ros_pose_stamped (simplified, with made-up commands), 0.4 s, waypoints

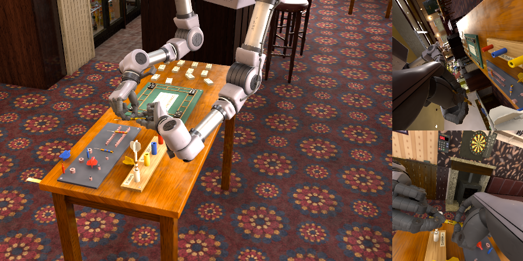R 430 -20 190, 15 46 -88, 98 4 19, 0, tips 16 37 108, 21 54 110, 5 45 63, -12 43 56, -28 40 51. L 412 20 204, 28 -92 -27, 95 31 -8, 0, tips 16 -40 124, 21 -52 124, 5 -53 126, -12 -41 57, -28 -39 52. Base. Camera 1217 1006 940, -63 -58 -52, -69 73 2
right_pose: {position: {x: 0.4305, y: -0.0200, z: 0.1900}, orientation: {x: -0.653, y: -0.716, z: -0.228, w: 0.102}}
right_gripper: {position: 0.0000}
right_thumb: {thumb_x: 0.0157, thumb_y: 0.0367, thumb_z: 0.1084}
right_index: {index_x: 0.0215, index_y: 0.0538, index_z: 0.1097}
right_middle: {middle_x: 0.0050, middle_y: 0.0446, middle_z: 0.0628}
right_ring: {ring_x: -0.0118, ring_y: 0.0428, ring_z: 0.0559}
right_little: {little_x: -0.0277, little_y: 0.0399, little_z: 0.0508}
left_pose: {position: {x: 0.4121, y: 0.0204, z: 0.2042}, orientation: {x: 0.448, y: 0.660, z: -0.381, w: 0.468}}
left_gripper: {position: 0.0000}
left_thumb: {thumb_x: 0.0158, thumb_y: -0.0401, thumb_z: 0.1239}
left_index: {index_x: 0.0209, index_y: -0.0522, index_z: 0.1242}
left_middle: {middle_x: 0.0050, middle_y: -0.0532, middle_z: 0.1256}
left_ring: {ring_x: -0.0116, ring_y: -0.0414, ring_z: 0.0567}
left_little: {little_x: -0.0275, little_y: -0.0391, little_z: 0.0515}
base: {forward: 0.0000, left: 0.0000, turn_left: 0.000}

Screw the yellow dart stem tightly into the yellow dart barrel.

right_pose: {position: {x: 0.4300, y: -0.0207, z: 0.1893}, orientation: {x: -0.656, y: -0.714, z: -0.225, w: 0.097}}
right_thumb: {thumb_x: 0.0180, thumb_y: 0.0437, thumb_z: 0.1053}
right_index: {index_x: 0.0214, index_y: 0.0477, index_z: 0.1057}
right_middle: {middle_x: 0.0050, middle_y: 0.0448, middle_z: 0.0645}
right_ring: {ring_x: -0.0117, ring_y: 0.0428, ring_z: 0.0558}
left_pose: {position: {x: 0.4135, y: 0.0189, z: 0.2062}, orientation: {x: 0.690, y: 0.442, z: -0.146, w: 0.554}}
left_thumb: {thumb_x: 0.0159, thumb_y: -0.0493, thumb_z: 0.1210}
left_index: {index_x: 0.0210, index_y: -0.0490, index_z: 0.1229}
left_middle: {middle_x: 0.0050, middle_y: -0.0470, middle_z: 0.1228}
left_ring: {ring_x: -0.0115, ring_y: -0.0418, ring_z: 0.0563}
left_little: {little_x: -0.0273, little_y: -0.0392, little_z: 0.0514}
base: {forward: 0.0000, left: 0.0001, turn_left: 0.000}
